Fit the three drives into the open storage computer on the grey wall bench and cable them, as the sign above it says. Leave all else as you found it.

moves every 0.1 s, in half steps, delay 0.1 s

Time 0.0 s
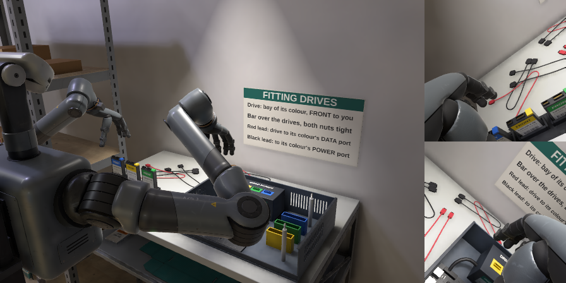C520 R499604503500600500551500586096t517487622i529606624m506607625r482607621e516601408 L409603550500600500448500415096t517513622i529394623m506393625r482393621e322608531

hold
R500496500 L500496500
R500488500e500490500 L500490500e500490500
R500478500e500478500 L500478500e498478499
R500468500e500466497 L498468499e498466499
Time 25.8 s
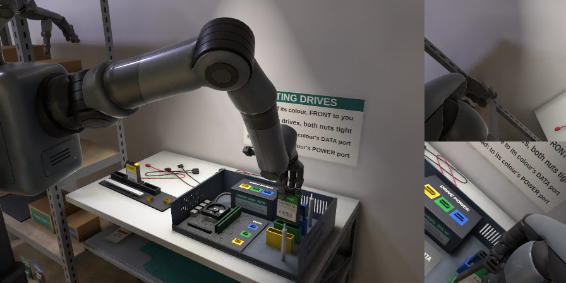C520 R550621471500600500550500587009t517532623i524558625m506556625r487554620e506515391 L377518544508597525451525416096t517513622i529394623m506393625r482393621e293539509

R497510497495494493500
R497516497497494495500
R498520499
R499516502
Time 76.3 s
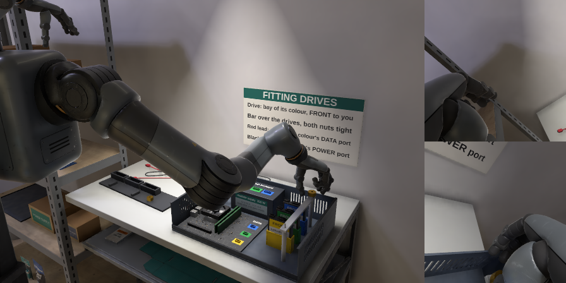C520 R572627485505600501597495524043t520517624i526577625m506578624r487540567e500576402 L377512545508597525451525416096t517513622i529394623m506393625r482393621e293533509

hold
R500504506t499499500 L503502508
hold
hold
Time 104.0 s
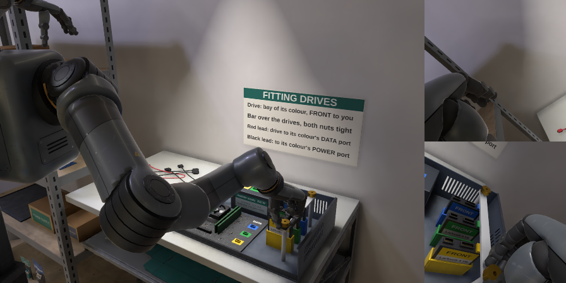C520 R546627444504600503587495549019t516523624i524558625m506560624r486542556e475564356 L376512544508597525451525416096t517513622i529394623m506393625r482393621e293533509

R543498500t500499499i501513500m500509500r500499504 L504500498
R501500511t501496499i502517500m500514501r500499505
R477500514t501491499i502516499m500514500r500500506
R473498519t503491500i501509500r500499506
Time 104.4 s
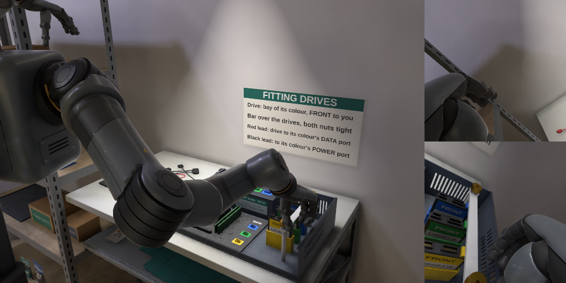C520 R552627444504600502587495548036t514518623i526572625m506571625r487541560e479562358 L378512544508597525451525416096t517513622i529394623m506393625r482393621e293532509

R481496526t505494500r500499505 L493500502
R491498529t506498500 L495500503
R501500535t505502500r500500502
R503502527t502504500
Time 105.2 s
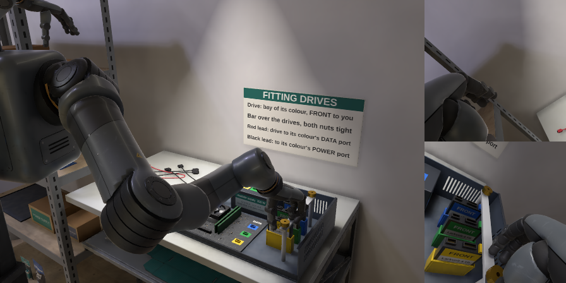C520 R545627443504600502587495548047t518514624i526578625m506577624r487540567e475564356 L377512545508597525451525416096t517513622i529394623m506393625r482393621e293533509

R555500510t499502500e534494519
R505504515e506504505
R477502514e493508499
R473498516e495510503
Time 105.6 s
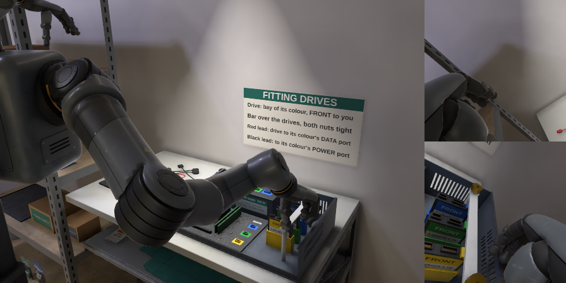C520 R553627444504600502587496548045t514516623i526578625m506577624r487540567e479562358 L378512545507597525451525416096t517513622i529394623m506393625r482393621e293533509

R476496524t505500500e502512510 L491498498
R488498532t507501500e507514514
R500500540t508504500e516512519
R504500532t507508500
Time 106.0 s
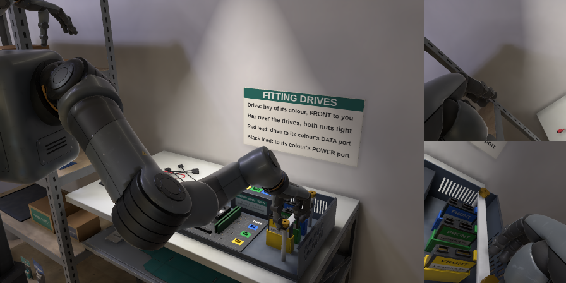C520 R549627448504600502587495548052t515509623i526578625m506577624r487540567e479564359 L376511544508596525451526417096t517513622i529394623m506393625r482393621e293532509

R479500485t504510500
R459502438t500505500
R506498444t497500500
R564498481 L497498495
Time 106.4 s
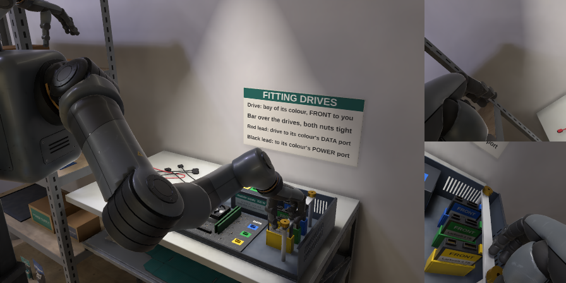C520 R545627443504600502587495548043t520518624i526578625m506577624r487540567e475564356 L377512545508597525451525416096t517513622i529394623m506393625r482393621e293532509

R553500509
R507504517t499499500e509500505
R478500516e497504500
R472496518e497508503
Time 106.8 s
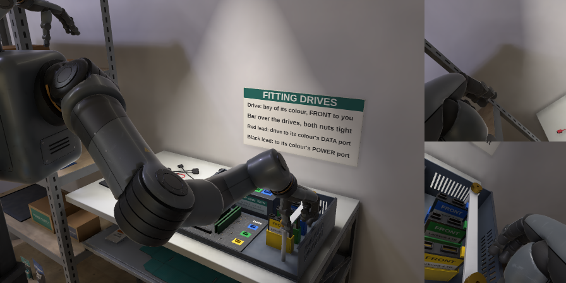C520 R553627444504600502587495548045t514516623i526578625m506577624r487540567e479562357 L378512545507597525451525416096t517513622i529394623m506393625r482393621e293533509

R478498526e502512510 L490498496
R488498532t506501500e508514515
R499500538e513514519
R502500534t507508500e513510516
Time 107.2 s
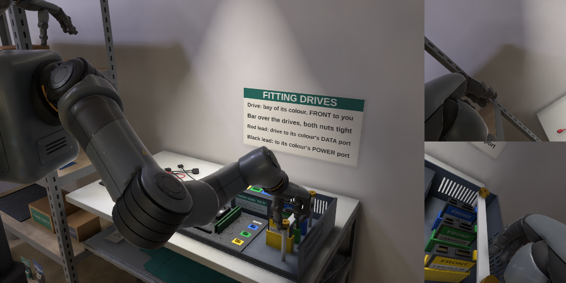C520 R549627448504600502587495548052t515509623i526578625m506577624r487540567e479564359 L376511544508596525451526417096t517513622i529394623m506393625r482393621e293532509

R479500485t504510500e479496482
R459500438t501507500e447482451
R507498446t498501500e480480475 L497498495
R565498482t497499500e531486513
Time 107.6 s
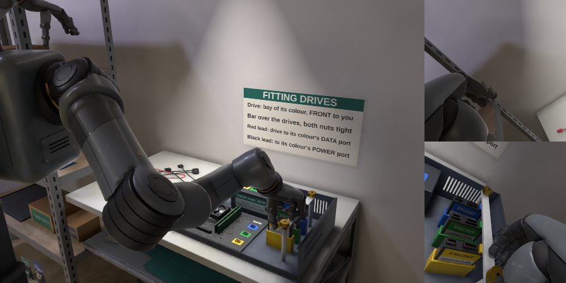C520 R545627444504600502587495548043t520518623i526578625m506577624r487540567e476563356 L377512545508597525451525416096t517513622i529394623m506393625r482393621e293532509

R553500509t498498500e533496520 L506500502
R505504515t499498500e506504505
R478502516e494508500
R472498518e495512503
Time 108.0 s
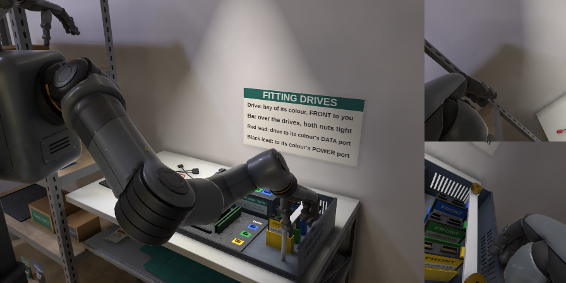C520 R553627444504600502587495548045t514516623i526578625m506577624r487540567e479562357 L378512545507597525451525416096t517513622i529394623m506393625r482393621e293532509

R476496524e501514508 L489498498
R488498532t506501501e507514514 L496502502
R501500538t506504501e516512519
R504500532t506508500e513510516
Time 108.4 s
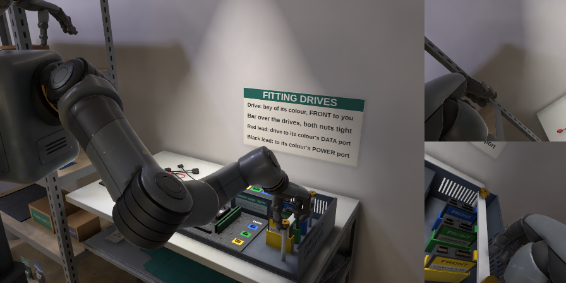C520 R549627449504600503587495549053t516508624i526578625m506577624r487540567e480564360 L376512544508596525451526417096t517513622i529394623m506393625r482393621e293533509

R478500483t504511500e479496482
R450500438t501508499e442482447
R459498441t498501500e449484456 L497498495
R481498473t497498500e478492483
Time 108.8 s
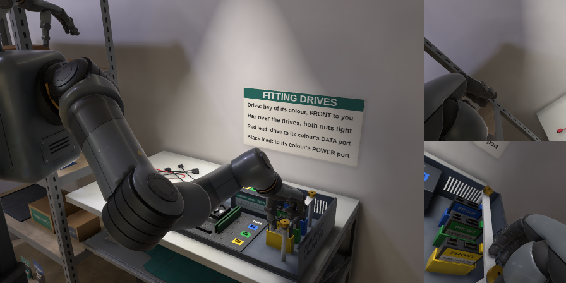C520 R543627443504600502587495548042t520519624i526578625m506577624r487540567e476563356 L377512545508597525451525416096t517513622i529394623m506393625r482393621e293533509

Re497498497
hold
R510502504
R550498503
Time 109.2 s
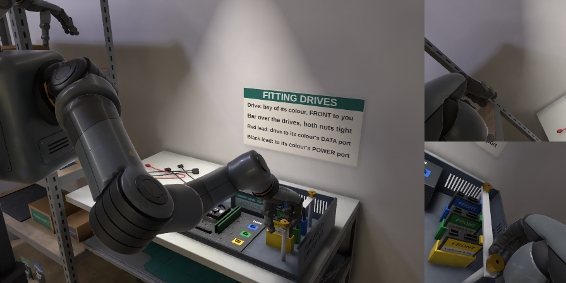C520 R543627442504600503587495548045t517516624i526578625m506577624r487540567e473562353 L377512545508597525451525416096t517513622i529394623m506393625r482393621e293533509

R581498507
R552498510
R501500514 L503500503
R476500516
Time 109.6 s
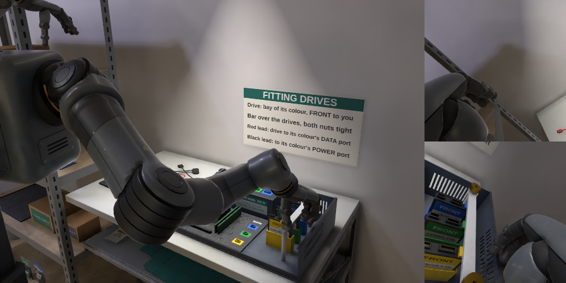C520 R553627443504600502587495548045t516516624i526578625m506577624r487540567e480562358 L377512544508597525451525416096t517513622i529394623m506393625r482393621e293533509

R473498519e497506503
R479498524t505500500e503508508 L494500500
R489498531t506502500e508510512
R500500537t507505500e514512517
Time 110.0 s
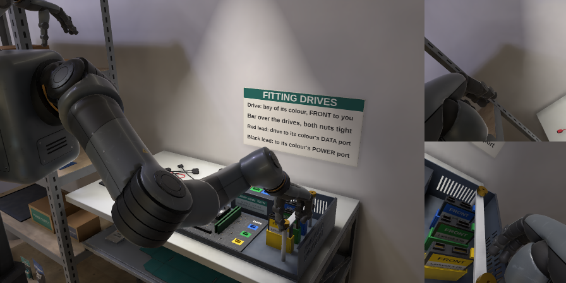C520 R549627446504600502587495548051t513510623i526578625m506577624r487540567e479563358 L376511544508596525451526417096t517513622i529394623m506393625r482393621e293532509

R502500531t506509500
R479500485t504511500
R460500439t501508500
R507498446t498501500 L498498493
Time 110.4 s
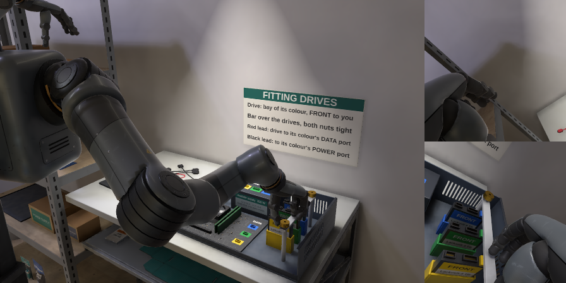C520 R546627448504600502587495549043t520517624i526578625m506577624r487540567e480564359 L377512545507597525451525416096t517513622i529394623m506393625r482393621e293532509

R565498482t497498500e531484513
R553500509e534492519
R504504517e506502505
R476502516t500499500e493510499
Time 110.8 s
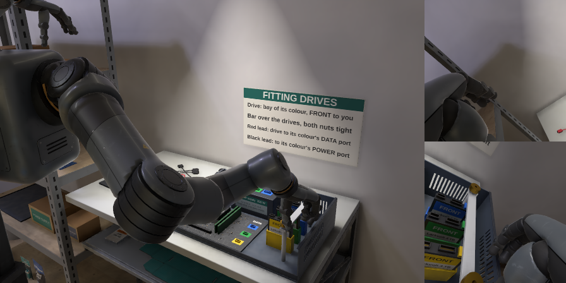C520 R554627443504600503587495548044t516516623i526578625m506577624r487540567e480561358 L377512544508597525451525416096t517513622i529394623m506393625r482393621e293532509

R472496518e496512505 L493498499
R479496524e501514508
R488498532t506500500e508512515 L496500502
R499500538t507504500e516512519
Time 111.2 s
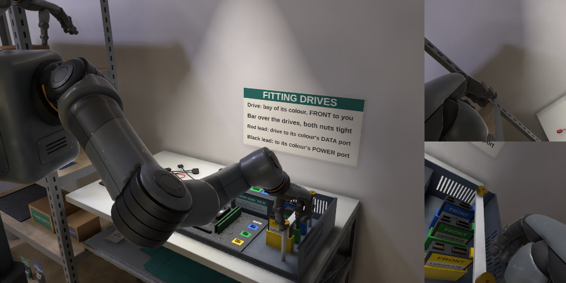C520 R549627446504600502587495548050t512511623i526578625m506577624r487540567e479563358 L376511544508596525451526417096t517513622i529394623m506393625r482393621e293532509

R502500534t507508500e513510516 L503502505
R479500485t504510500e479498482
R460500439t501506500e447482451
R507498446t498501500e478480473 L497498495
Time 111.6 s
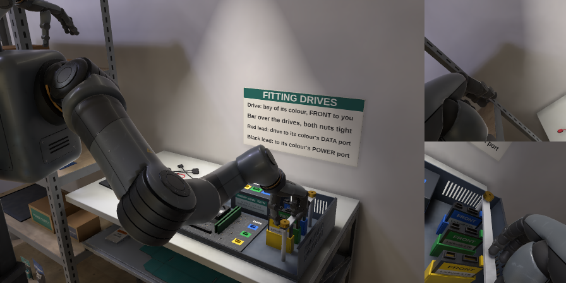C520 R546627448504600502587495549044t520517623i526578625m506577624r487540567e480564359 L377512545507597525451525416096t517513622i529394623m506393625r482393621e293532509

R565498482t497499500e531486513 L497498495
R553500509e533496520
R504504517e506504505
R477502514e493508499
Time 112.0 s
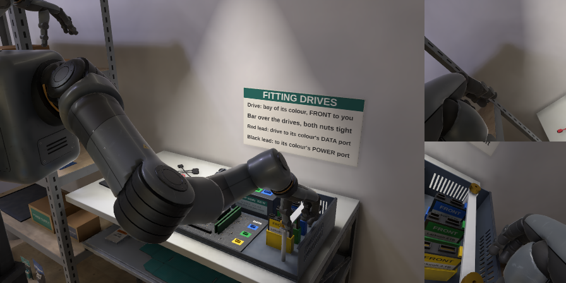C520 R554627443504600503587495548045t516516623i526578625m506577624r487540567e480561358 L377512544508597525451525416096t517513622i529394623m506393625r482393621e293532509

R473498516e495512503
R478496526t505499501e502512510 L491498498
R487498534t506501501e509512513
R499500538t507504500e516512519
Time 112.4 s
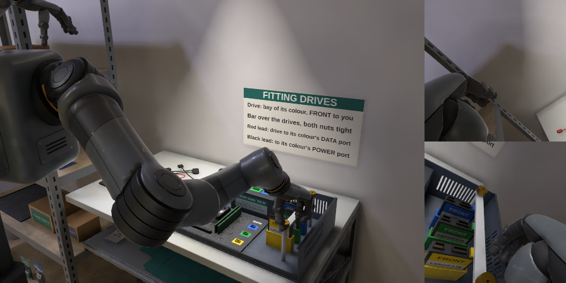C520 R549627446504600502587495548050t513511624i526578625m506577624r487540567e479562358 L376511543508596525451526417096t517513622i529394623m506393625r482393621e293532509

R502500531t506508500
R479500485t504510500
R460500439t500506500
R507498446t498501500
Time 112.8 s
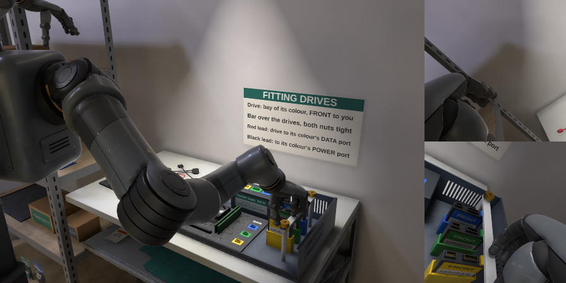C520 R546627448504600502587495549044t520517624i526578625m506577624r487540567e480563359 L377512545507597525451525416096t517513622i529394623m506393625r482393621e293532509

R565498482t497498500e531484513 L497498495
R553500509e534492519
R505504515e506502505
R478502516e493510499
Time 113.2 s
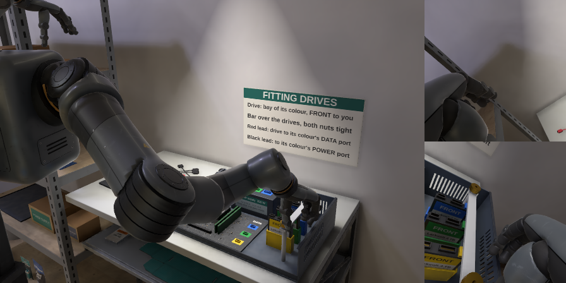C520 R553627443504600502587495549045t516516624i526578625m506577624r487540567e480560357 L377512544508597525451525416096t517513622i529394623m506393625r482393621e293532509

R472496518t502500500e495512503
R476496524t504500500e502512510 L491498498
R488498532t506501500e507514514
R500500540t507504500e516512519
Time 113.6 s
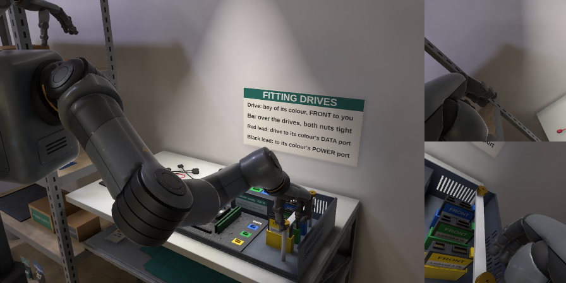C520 R549627446504600502587495548050t513511623i526578625m506577624r487540567e480562358 L376511543508596525451526417096t517513622i529394623m506393625r482393621e293532509

R504500532t507508500 L503502505
R479500485t504511500
R459502438
R507498446t498501500 L497498495
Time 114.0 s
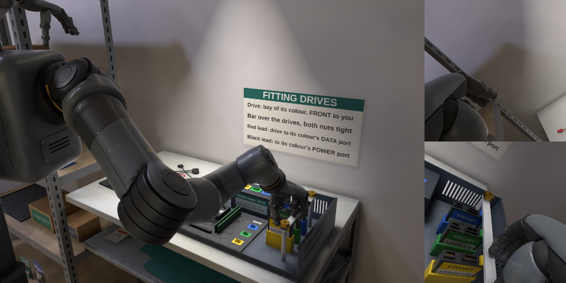C520 R546627448504600502587495549044t520517624i526578625m506577624r487540567e480563359 L377512545507597525451525416096t517513622i529394623m506393625r482393621e293532509

R565498482t497498500e531484513 L497498495
R552500510e534492519
R504502517e506502505
R477500514e493508499
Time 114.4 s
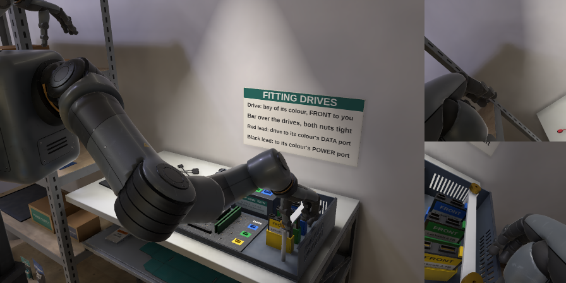C520 R553627444504600502587495549045t516516624i526578625m506577624r487540567e481560357 L377512544508597525451525416096t517513622i529394623m506393625r482393621e293532509

R473496516e495512503
R478496526e502514510
R488498532t506501500e509512513 L496500502
R500500540t507504500e516512519
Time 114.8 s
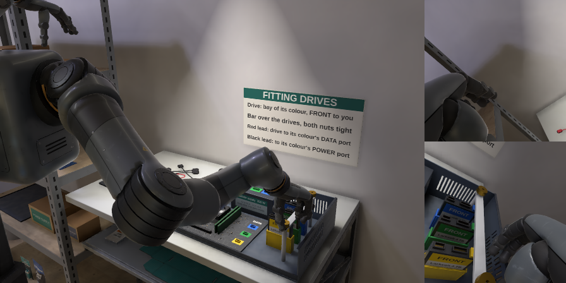C520 R549627446504600502587495548050t513511623i526578625m506577624r487540567e480562358 L376511543508596525451526417096t517513622i529394623m506393625r482393621e293532509

R502500531t507508500e513510516
R479500485t504511500e477496480 L503502503
R451502437t500506500e441484449
R457498442t498501500e450484457 L497498495
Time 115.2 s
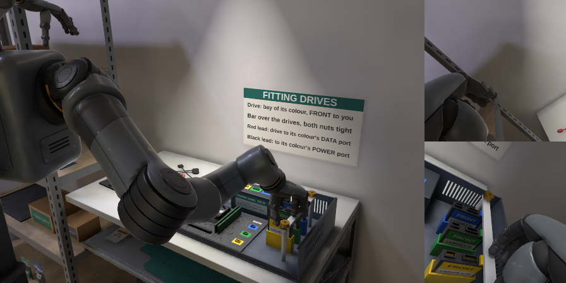C520 R546627448504600502587495549044t520517624i526578625m506577624r487540567e480563359 L377512545507597525451525416096t517513622i529394623m506393625r482393621e293532509

R481498473t497498500e479492482 L497498495
Re497498497 L503500503
hold
hold
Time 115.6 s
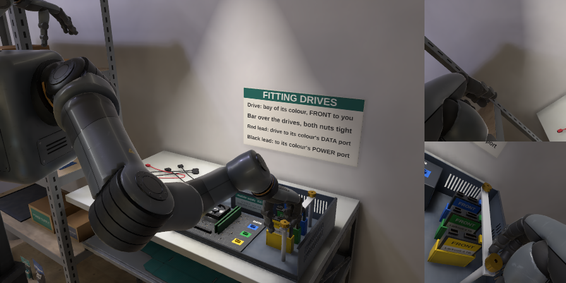C520 R542627442504600503587495548045t517516624i526578625m506577624r487540567e473561353 L377512544508597525451525416096t517513622i529394623m506393625r482393621e293532509

hold
R496496499
hold
hold
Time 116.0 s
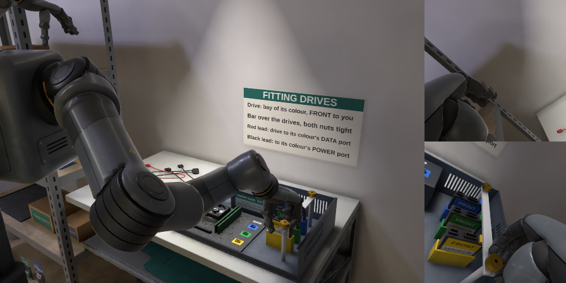C520 R542627442504600503587495548045t517516624i526578625m506577624r487540567e473561353 L377512544508597525451526416096t517513622i529394623m506393625r482393621e293532509

hold
R547500506 L497500500
R587498509
R558498513
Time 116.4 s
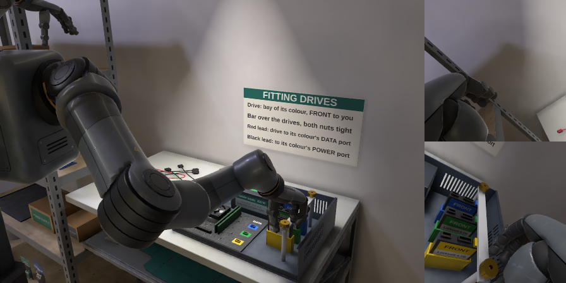C520 R549627443504600503587495548045t517516624i526578625m506577624r487540567e476561354 L376512544508597525451526416096t517513622i529394623m506393625r482393621e293532509

R501500511
R475500513
R472498518t503501500e497508503
R479498524t505501500e503506505
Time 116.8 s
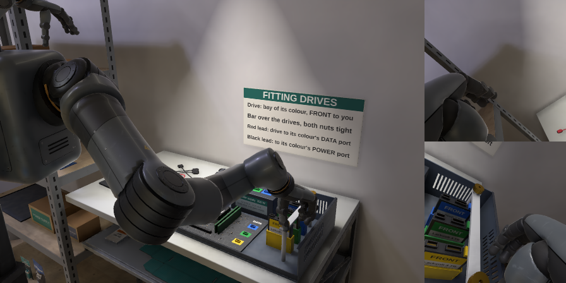C520 R551627444504600502587495548046t513514623i526578625m506577624r487540567e480561357 L377512544508597525451525417096t517513622i529394623m506393625r482393621e293532509

R489498531t506503500
R501500535t506506500
R504500530t505508500
R478500483t502510500
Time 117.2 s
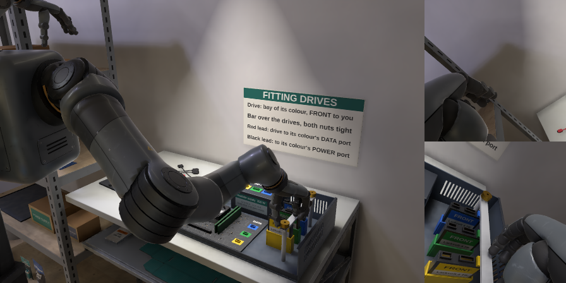C520 R549627450504600503587495549050t519511624i526578625m506577624r487540567e481563359 L376512544508597525451525416096t517513622i529394623m506393625r482393621e293533509

R459502438t500506500 L501500498
R507498446t498500500 L500498494
R565496482t497498500e531484513
R552500510500500500500t498497500e534492519
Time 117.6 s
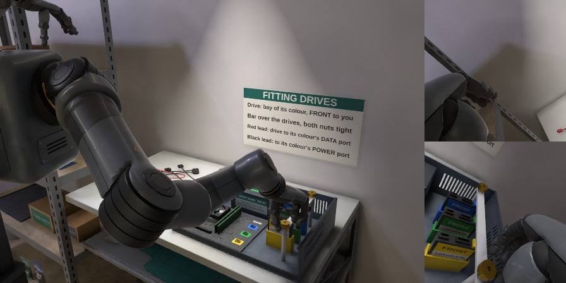C520 R549626442505600503587495548042t519518623i526578625m506577624r487540567e476561355 L376511544508596525451526416096t517513622i529394623m506393625r482393621e293532509

R504504517e508502507
R476502516e494508500
R472496518 L491498498
R479496524 L489500498
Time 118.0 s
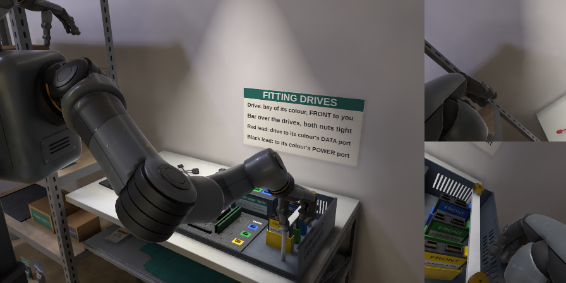C520 R551627444504600502587495548046t513515623i526578625m506577624r487540567e480560357 L378512544508597525451525416096t517513622i529394623m506393625r482393621e293532510

R488498532t506502500
R500500537 L503502505
R504500532t506507500
R479500485t504510500
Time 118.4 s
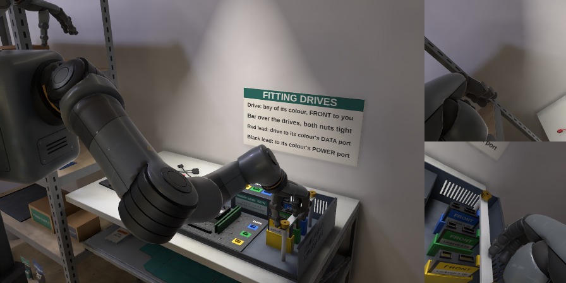C520 R549627450504600502587495548051t518510623i526578625m506577624r487540567e481562359 L376512544508597525451526416096t517513622i529394623m506393625r482393621e293532509

R459502438t501506500
R507498446t498501500e481478473 L497498495
R565496482t497498500e534480513
R552500510
